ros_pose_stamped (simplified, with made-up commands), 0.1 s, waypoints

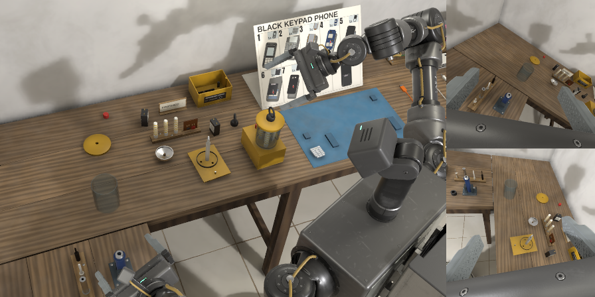R 463 -114 434, 52 63 -58, 86 -36 37, 110. L 334 473 412, 90 -16 -40, -8 -97 21, 110. Base. Camera -134 740 1405, 43 -48 -77, -69 -72 7
right_pose: {position: {x: 0.4630, y: -0.1136, z: 0.4337}, orientation: {x: -0.690, y: -0.559, z: -0.450, w: 0.093}}
right_gripper: {position: 0.1100}
left_pose: {position: {x: 0.3340, y: 0.4726, z: 0.4122}, orientation: {x: 0.836, y: 0.024, z: 0.537, w: 0.110}}
left_gripper: {position: 0.1100}
base: {forward: 0.0000, left: 0.0000, turn_left: 0.000}

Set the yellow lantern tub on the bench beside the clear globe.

right_pose: {position: {x: 0.4619, y: -0.1143, z: 0.4343}, orientation: {x: -0.690, y: -0.559, z: -0.451, w: 0.093}}
left_pose: {position: {x: 0.3331, y: 0.4720, z: 0.4128}, orientation: {x: 0.836, y: 0.023, z: 0.537, w: 0.110}}
base: {forward: 0.0074, left: 0.0002, turn_left: 0.049}
